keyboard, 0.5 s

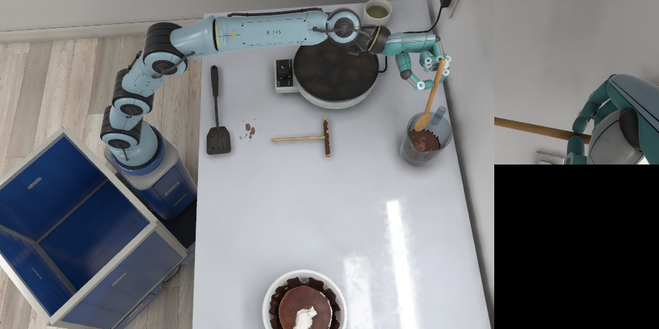R 357 974 595, 49 40 -78, 87 -14 47, 0, tips 20 42 128, 22 67 131, 8 54 75, -12 51 67, -26 50 61. Camera 2212, -8 92 39, 100 9 0

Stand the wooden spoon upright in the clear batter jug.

> d8 f88 w27 k6 e1 j4
